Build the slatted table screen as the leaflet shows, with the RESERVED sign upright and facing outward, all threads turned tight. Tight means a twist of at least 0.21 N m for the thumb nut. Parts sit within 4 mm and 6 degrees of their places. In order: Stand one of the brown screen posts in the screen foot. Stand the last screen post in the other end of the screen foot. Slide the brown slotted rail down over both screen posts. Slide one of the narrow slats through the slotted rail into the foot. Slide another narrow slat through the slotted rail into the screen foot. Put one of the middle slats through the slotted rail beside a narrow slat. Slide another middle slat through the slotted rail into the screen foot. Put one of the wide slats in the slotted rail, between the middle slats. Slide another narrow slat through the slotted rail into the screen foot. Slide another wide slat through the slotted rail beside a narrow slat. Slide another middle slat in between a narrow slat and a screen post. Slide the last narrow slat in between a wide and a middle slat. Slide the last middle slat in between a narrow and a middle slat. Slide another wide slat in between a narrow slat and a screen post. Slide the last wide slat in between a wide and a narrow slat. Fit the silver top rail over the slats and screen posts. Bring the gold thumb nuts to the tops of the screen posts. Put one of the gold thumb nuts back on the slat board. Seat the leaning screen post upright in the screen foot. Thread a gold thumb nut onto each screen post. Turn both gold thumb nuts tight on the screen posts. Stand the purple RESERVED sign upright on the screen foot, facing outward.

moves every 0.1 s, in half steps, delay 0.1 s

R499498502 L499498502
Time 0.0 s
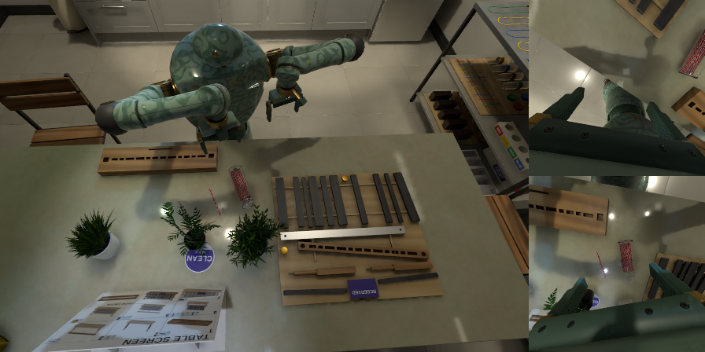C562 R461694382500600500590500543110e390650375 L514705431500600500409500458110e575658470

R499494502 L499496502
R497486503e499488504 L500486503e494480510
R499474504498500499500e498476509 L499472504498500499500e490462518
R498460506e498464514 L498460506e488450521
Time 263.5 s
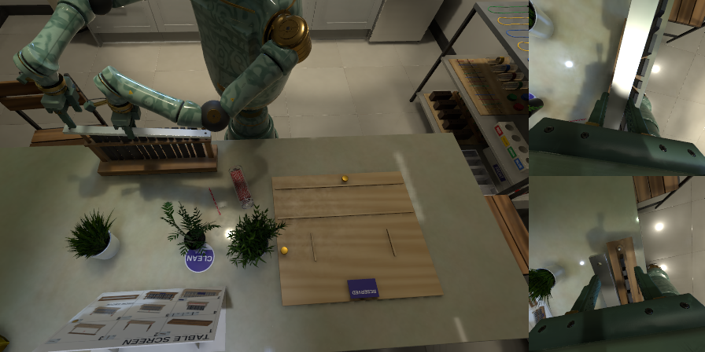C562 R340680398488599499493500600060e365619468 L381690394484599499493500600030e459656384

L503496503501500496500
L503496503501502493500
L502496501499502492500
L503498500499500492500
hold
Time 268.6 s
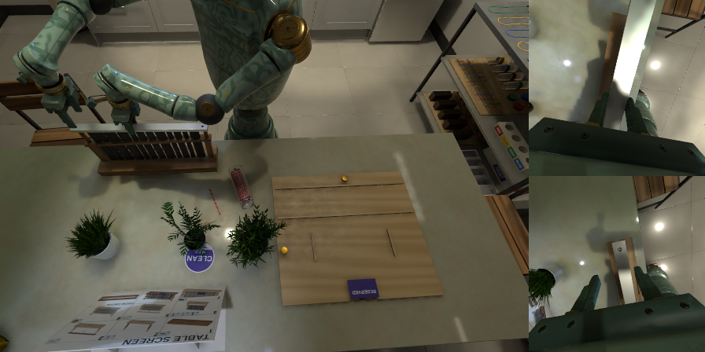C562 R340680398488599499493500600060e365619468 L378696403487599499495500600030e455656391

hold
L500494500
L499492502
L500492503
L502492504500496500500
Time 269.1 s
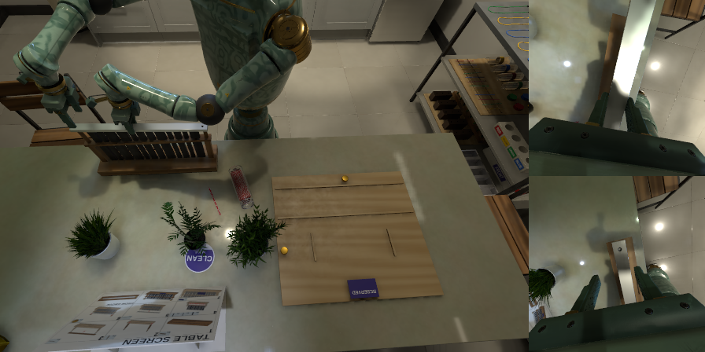C562 R340680398488599500493500600060e365620468 L377695403486599499496500600030e455657391

hold
L500496503500496500500
L500500503500496503500
L502502504
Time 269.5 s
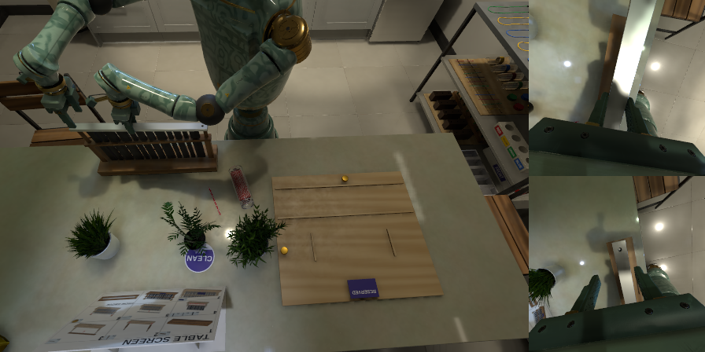C562 R340680398488599500493500600060e365619468 L377695403486599499495500600030e455656390

L500504503
L500502503499496504500
hold
hold
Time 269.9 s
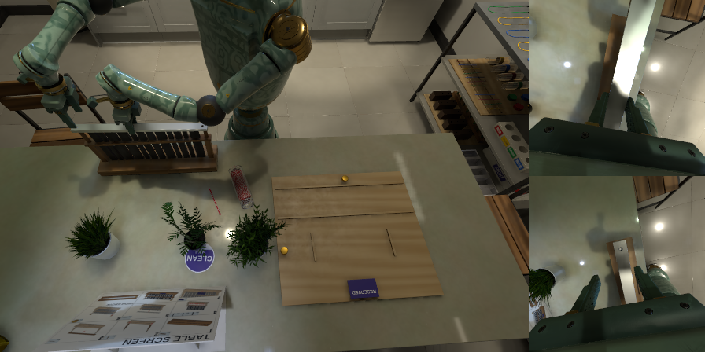C562 R340680398488599500493500600060e365619468 L377696403485599499495501600030e455657391

hold
L502494501
L500492500
L500492500
L500492500502498501500
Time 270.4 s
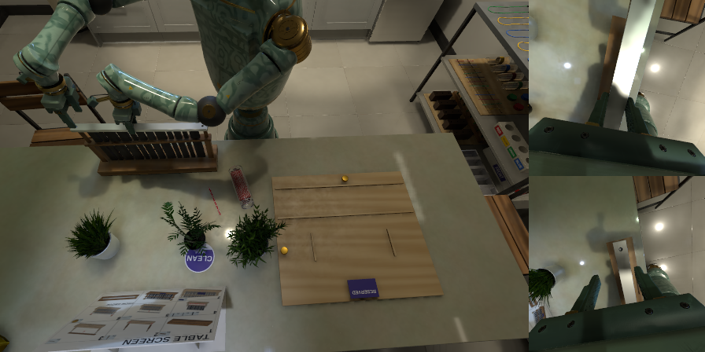C562 R340680398488599500493500600060e365620468 L377696403484599499495501600030e456658390

hold
L501496498
L501500498500500503500
L503502500499500504500
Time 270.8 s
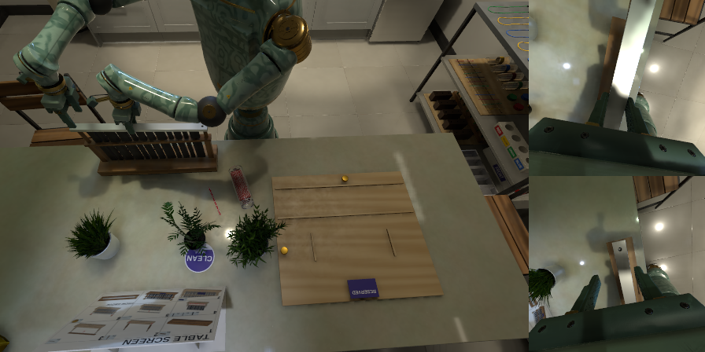C562 R340680398488599499493500600060e365619468 L377695403484599499495500600030e456658390

L502502501
L500500500499498504500
hold
L502498501
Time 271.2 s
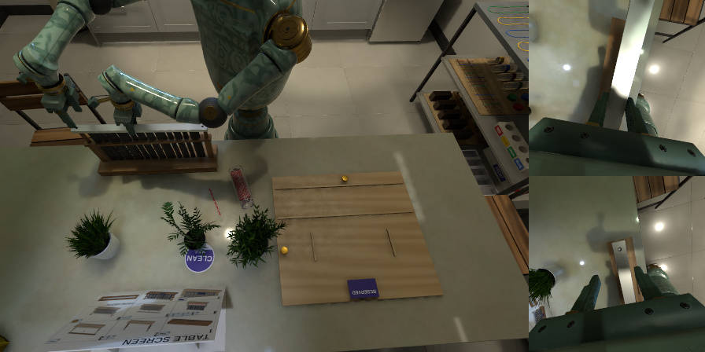C562 R340680398488599499493500600060e365619468 L377696403482598499495500600030e457658389

hold
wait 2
L500494500
L499492502
L500490503
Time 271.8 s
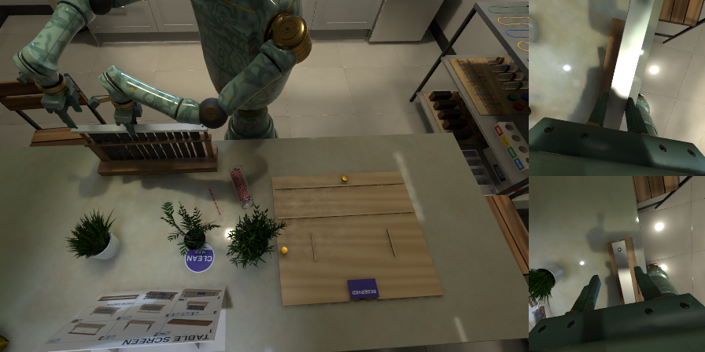C562 R340680398488599499493500600060e365620468 L377696403482598499495500600030e457659389

L500490506502496501500
hold
L500496506500494500500
L500500506499494502500
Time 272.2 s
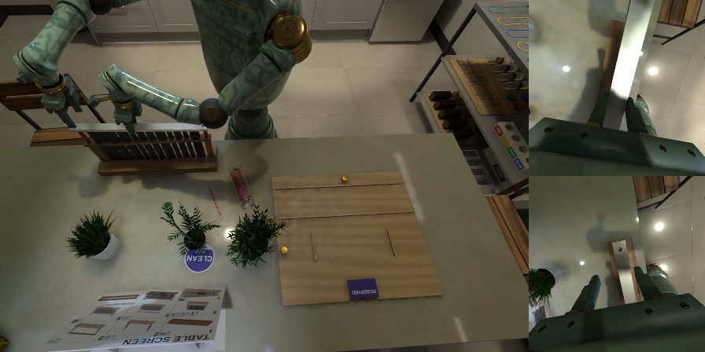C562 R340680398488599500493500600060e365619468 L377695403481598499495500600030e457659389

L500502506499496504500
L502502504500496506500
hold
L502500501
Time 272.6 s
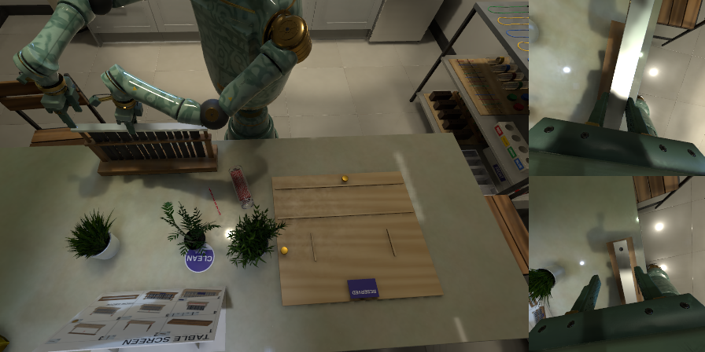C562 R340680398488599499493500600060e365619468 L377696404480598499495500600030e458660389

hold
L500498503
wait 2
L500494503
L500492503
L500490500
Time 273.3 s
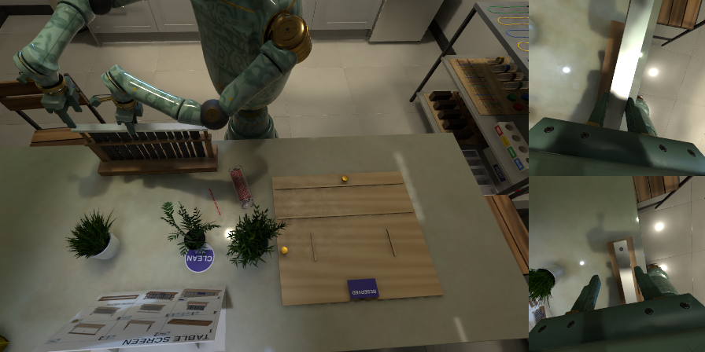C562 R340680398488599500493500600060e365620468 L377696404479598499495500600030e458660389

L501490498
L501492498502498501500
L501496498
L503500497499500502500
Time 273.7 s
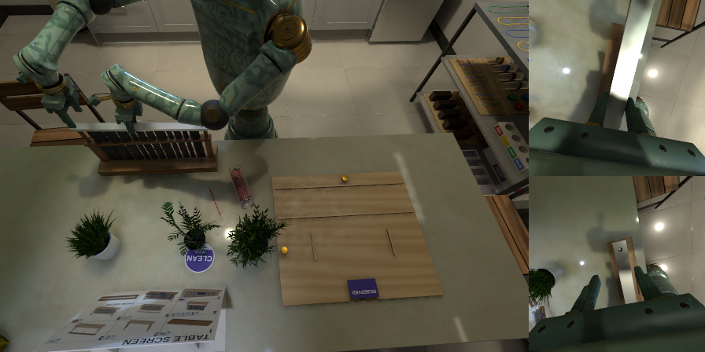C562 R340680398488599499493500600060e365619468 L377695403478598499495500600030e458660388

L501500498
L501502498499500504500
L500502500
L500502500500498506500
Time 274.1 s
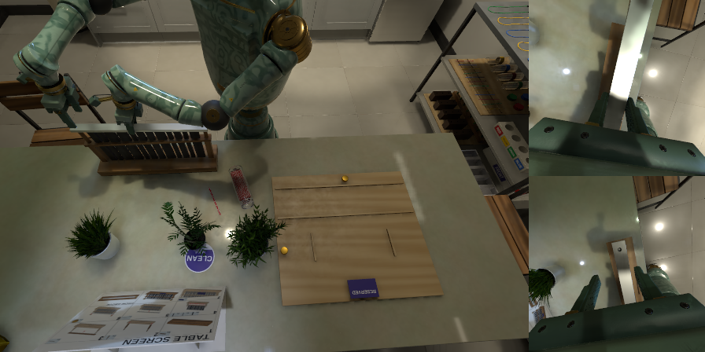C562 R340680398488599499493500600060e365619468 L377696403478597499496500600030e459660388

hold
hold
L502496501
hold
hold
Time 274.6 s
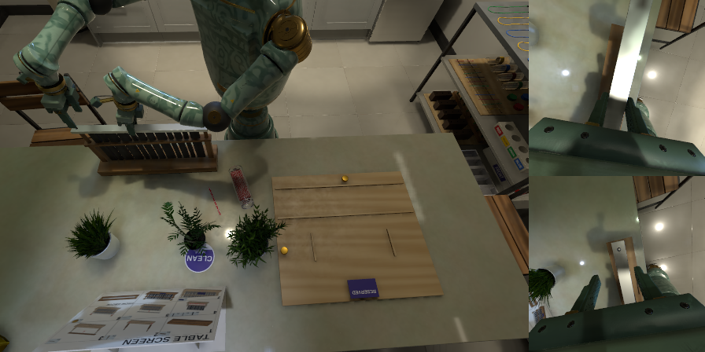C562 R340680398488599499493500600060e365619468 L377696403476597499495500600030e460661388

L502494501
L500490503
L500490503
L500492506500496500500
L502494507500494500500
